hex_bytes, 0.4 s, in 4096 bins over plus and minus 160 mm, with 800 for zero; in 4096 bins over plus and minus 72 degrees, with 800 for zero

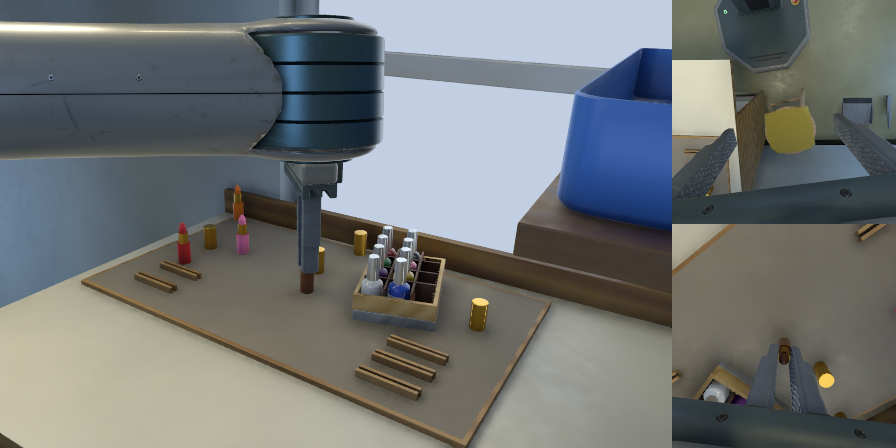R -30 359 768, 0 100 0, -27 0 96, 15. L -623 94 758, 0 100 0, -93 0 38, 128. Base. Camera 419, 1 36 93, 100 -3 0

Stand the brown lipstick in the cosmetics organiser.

7487CE5C180080282AFFF800800800800800800000800800800
